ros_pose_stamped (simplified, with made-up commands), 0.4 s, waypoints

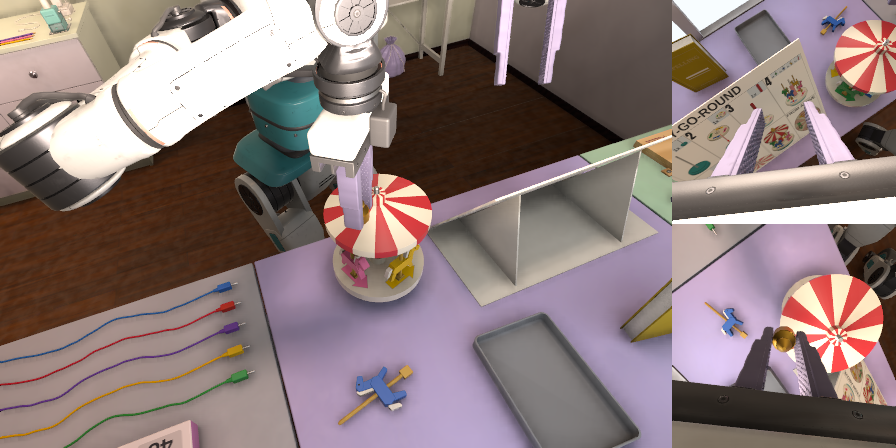R 398 -248 261, -1 1 -100, -39 92 1, 29. L 452 67 330, 32 -43 -84, -80 -60 -1, 52. Base. Camera 643 -498 629, -51 43 -75, 72 69 -9
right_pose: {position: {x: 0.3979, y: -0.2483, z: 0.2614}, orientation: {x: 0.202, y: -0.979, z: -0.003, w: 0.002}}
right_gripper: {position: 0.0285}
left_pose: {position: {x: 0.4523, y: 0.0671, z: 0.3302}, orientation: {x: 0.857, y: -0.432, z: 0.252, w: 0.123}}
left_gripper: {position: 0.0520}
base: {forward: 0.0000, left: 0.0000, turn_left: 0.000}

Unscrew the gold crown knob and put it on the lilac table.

right_pose: {position: {x: 0.3958, y: -0.3017, z: 0.2078}, orientation: {x: -0.033, y: -0.999, z: -0.001, w: -0.002}}
right_gripper: {position: 0.0000}
left_pose: {position: {x: 0.4296, y: -0.0005, z: 0.3069}, orientation: {x: 0.779, y: -0.581, z: 0.201, w: 0.120}}
